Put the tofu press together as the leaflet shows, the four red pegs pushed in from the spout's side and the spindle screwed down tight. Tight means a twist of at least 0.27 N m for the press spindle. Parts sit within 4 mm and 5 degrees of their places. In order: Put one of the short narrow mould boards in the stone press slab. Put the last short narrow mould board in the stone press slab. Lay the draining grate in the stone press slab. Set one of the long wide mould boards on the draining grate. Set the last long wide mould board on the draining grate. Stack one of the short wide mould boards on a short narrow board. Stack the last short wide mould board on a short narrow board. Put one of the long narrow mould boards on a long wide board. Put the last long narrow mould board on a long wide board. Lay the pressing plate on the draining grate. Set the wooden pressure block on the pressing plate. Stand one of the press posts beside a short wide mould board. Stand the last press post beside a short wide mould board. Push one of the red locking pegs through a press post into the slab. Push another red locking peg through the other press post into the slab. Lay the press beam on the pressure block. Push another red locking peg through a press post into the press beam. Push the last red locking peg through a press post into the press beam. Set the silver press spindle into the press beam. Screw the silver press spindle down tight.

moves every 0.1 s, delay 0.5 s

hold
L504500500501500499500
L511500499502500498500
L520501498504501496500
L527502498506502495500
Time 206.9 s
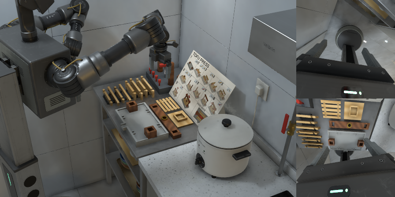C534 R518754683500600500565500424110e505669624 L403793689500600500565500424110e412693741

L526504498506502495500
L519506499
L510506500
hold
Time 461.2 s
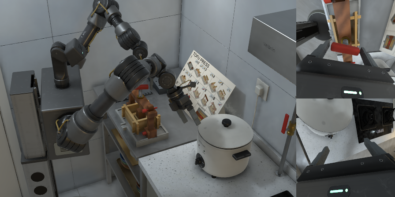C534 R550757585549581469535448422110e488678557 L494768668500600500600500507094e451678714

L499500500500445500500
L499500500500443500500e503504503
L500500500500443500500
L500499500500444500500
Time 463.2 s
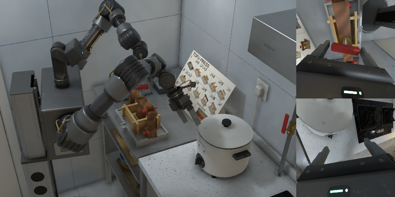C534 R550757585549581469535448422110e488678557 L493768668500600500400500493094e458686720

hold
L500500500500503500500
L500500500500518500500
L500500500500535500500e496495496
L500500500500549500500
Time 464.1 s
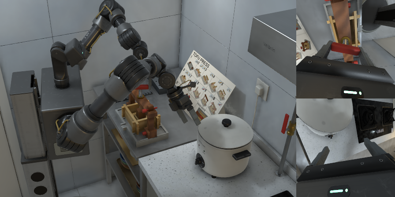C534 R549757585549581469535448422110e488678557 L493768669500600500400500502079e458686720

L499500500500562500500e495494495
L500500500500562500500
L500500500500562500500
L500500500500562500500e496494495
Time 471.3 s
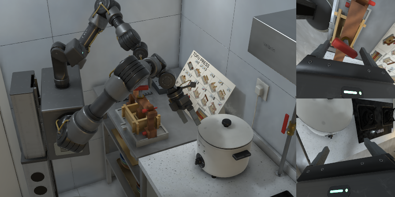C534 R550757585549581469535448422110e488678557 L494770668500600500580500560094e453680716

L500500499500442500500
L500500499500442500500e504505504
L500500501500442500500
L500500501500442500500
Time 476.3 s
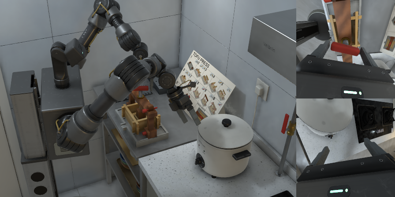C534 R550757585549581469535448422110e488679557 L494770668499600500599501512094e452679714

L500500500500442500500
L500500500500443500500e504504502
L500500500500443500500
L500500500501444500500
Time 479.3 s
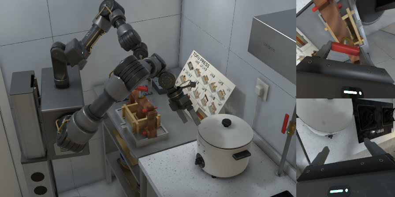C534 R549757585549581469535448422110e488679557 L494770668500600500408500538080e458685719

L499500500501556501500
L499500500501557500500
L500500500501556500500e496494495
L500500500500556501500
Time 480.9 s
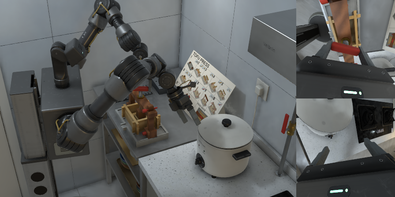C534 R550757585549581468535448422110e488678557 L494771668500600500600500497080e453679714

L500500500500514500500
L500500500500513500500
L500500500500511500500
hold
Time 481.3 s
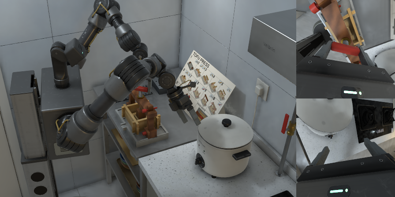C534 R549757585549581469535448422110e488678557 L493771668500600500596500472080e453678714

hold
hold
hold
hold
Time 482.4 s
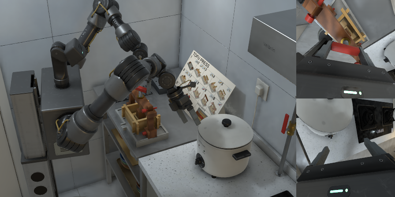C534 R549757585549581469535448422110e488678557 L493771668500600500587500451080e452677713

L500499500
L500495500
L500489500
L500480500
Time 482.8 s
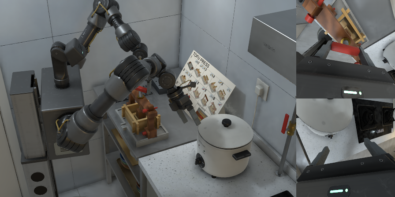C534 R550757585549581469535448422110e488678557 L493771668500600500588500453088e452677713

L500472500
L500466500
L500464499e487492497
L500463499e488492495
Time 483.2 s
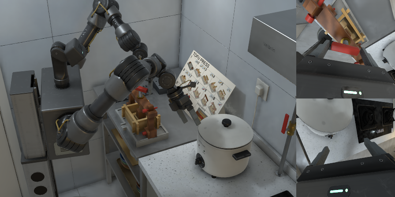C534 R550757585549581469535448422110e488678557 L494770668500600500588500453096e451677713

L500464500
L500468500e489491490
L499473499e494495492
L500480499e496496493
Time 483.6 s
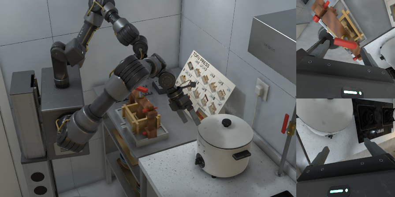C534 R550757585549581468535448422110e488678557 L494760669500600500588500453096e446673712

L501486500
hold
L500498500
hold
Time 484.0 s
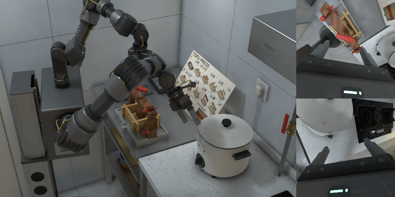C534 R550757585549581468535448422110e488678557 L494745668500600500588500453096e440670709

hold
hold
hold
L499500500
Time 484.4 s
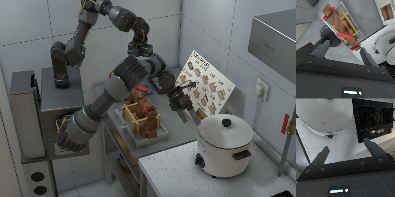C534 R550757585549581469535448422110e488678557 L494738668500600500588500453096e439668707

hold
hold
hold
hold
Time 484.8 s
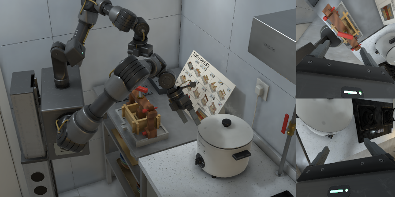C534 R550757585549581469535448422110e488678557 L494738668500600500588500453096e439668706

hold
hold
hold
hold
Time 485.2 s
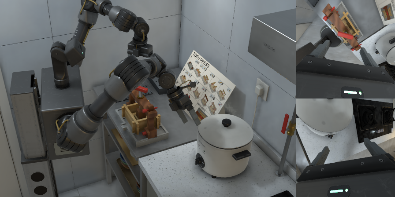C534 R550757585549581469535448422110e488678557 L493738668500600500588500453096e439668707

done
